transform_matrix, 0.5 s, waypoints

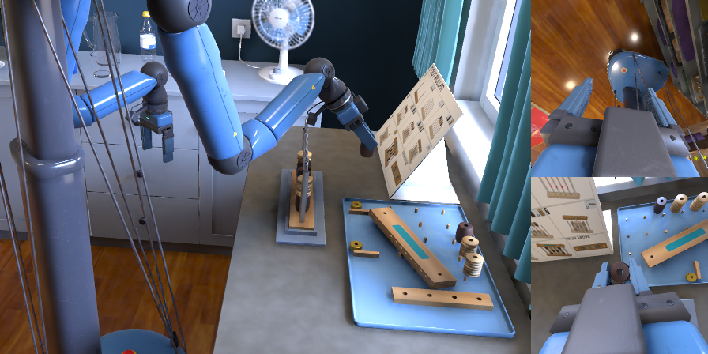R 619 -227 191, 52 -38 -77, -59 -80 0, 34. L 256 233 64, 0 0 -100, 10 -100 0, 94. Base. Camera -476 -1188 832, 55 69 -47, 80 -60 4
right matrix: 0.617 -0.595 0.516 0.619 -0.455 -0.804 -0.383 -0.227 0.642 0.001 -0.766 0.191; gripper: 0.034
left matrix: 0.995 0.100 0.001 0.256 0.100 -0.995 -0.004 0.233 0.001 0.004 -1.000 0.064; gripper: 0.094
base: 0.000 0.000 0.000

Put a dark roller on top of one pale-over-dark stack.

right matrix: 0.581 -0.650 0.490 0.529 -0.497 -0.760 -0.419 -0.090 0.644 0.000 -0.765 0.238; gripper: 0.000
left matrix: 0.995 0.100 0.002 0.256 0.100 -0.995 -0.004 0.233 0.001 0.004 -1.000 0.064
